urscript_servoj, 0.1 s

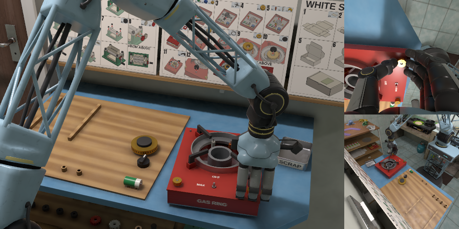R joints 1 39 -40 108 34 46 108, 594 -327 87, -1 1 -100, -98 -21 1, 19, tips 0 -22 175, 30 17 177, 0 20 178, -30 17 177. Torso joints 473. Camera -262 -446 857, 78 31 -55, 37 -93 0
servoj([0.0240, 0.6750, -0.6937, 1.8916, 0.5917, 0.8002, 1.8909])
rq_move(224)
set_thumb([0.000, -0.022, 0.175])
set_index([0.030, 0.017, 0.177])
set_middle([0.000, 0.020, 0.178])
set_ring([-0.030, 0.017, 0.177])
set_torso([0.473])

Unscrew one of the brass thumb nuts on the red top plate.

servoj([0.0990, 0.6360, -0.5867, 1.8963, 0.4954, 0.7641, 1.5182])
rq_move(248)
set_thumb([0.000, -0.013, 0.172])
set_index([0.030, 0.015, 0.176])
set_middle([0.000, 0.013, 0.176])
set_ring([-0.030, 0.015, 0.176])
